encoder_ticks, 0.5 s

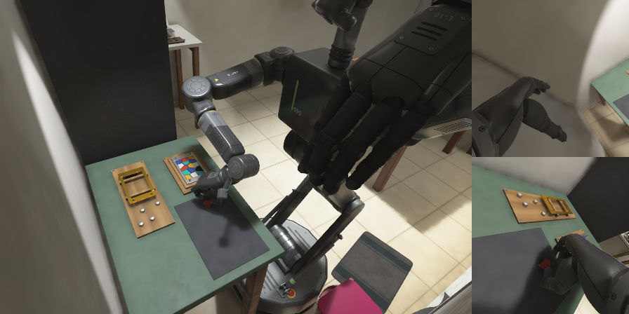R joints 81 8 -106 99 -123 108 -32, 408 -36 16, 2 -3 -100, 59 -81 3, 15, tips 17 26 106, 17 68 107, 6 44 74, -10 40 67, -21 39 60. L joints -17 138 45 59 122 -87 6, 456 401 578, 0 0 -100, -100 0 0, 96, tips 15 12 123, 21 -106 124, 4 -106 125, -13 -107 122, -28 -104 102. Torso joints 339. Base. Camera 689 528 756, -43 -63 -65, -85 52 6
2965,2135,838,3176,648,3275,1689,15,17,26,106,17,68,107,6,44,74,-10,40,67,-21,39,60,1851,3623,2557,2718,3437,1055,2120,96,15,12,123,21,-106,124,4,-106,125,-13,-107,122,-28,-104,102,339,0,0,2048

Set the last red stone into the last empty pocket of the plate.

2958,2136,828,3174,636,3264,1684,15,17,26,107,17,68,107,6,44,75,-10,40,67,-21,39,60,1851,3623,2557,2718,3437,1055,2120,96,15,12,123,21,-106,124,4,-106,125,-13,-107,122,-28,-104,102,339,0,0,2048
